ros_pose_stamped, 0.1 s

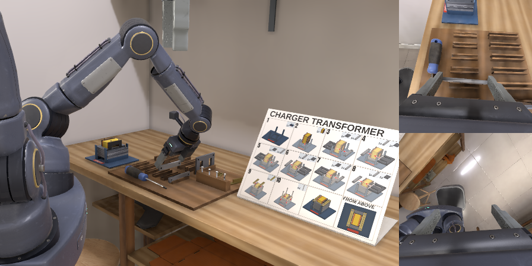R 347 -280 481, 0 0 -100, 0 -100 0, 110. L 433 376 69, -34 53 -78, 84 54 0, 96. Base. Camera 260 -889 493, 20 95 -25, 98 -20 3
right_pose: {position: {x: 0.3467, y: -0.2800, z: 0.4812}, orientation: {x: -1.000, y: 0.000, z: 0.001, w: 0.000}}
right_gripper: {position: 0.1100}
left_pose: {position: {x: 0.4332, y: 0.3755, z: 0.0691}, orientation: {x: -0.451, y: -0.827, z: -0.159, w: 0.294}}
left_gripper: {position: 0.0957}
base: {forward: 0.0000, left: 0.0000, turn_left: 0.000}

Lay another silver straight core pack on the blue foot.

right_pose: {position: {x: 0.3463, y: -0.2801, z: 0.4813}, orientation: {x: -1.000, y: 0.000, z: 0.000, w: 0.000}}
left_pose: {position: {x: 0.4183, y: 0.3949, z: 0.0790}, orientation: {x: -0.546, y: -0.780, z: -0.170, w: 0.255}}
left_gripper: {position: 0.0917}
